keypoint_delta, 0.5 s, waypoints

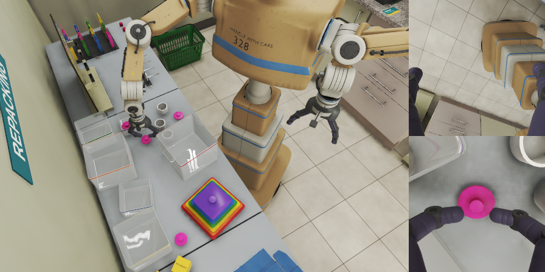R -304 1076 717, 0 100 0, 100 0 -6, 27, tips 0 -22 130, 0 21 131. L 316 773 526, 0 100 0, -85 0 52, 126, tips 0 75 146, 0 -74 147. Base. Camera 1925, -3 83 55, 100 4 0

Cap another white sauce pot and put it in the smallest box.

R500519499496501502505501502t500500500i500500500 L500500500 B500500500
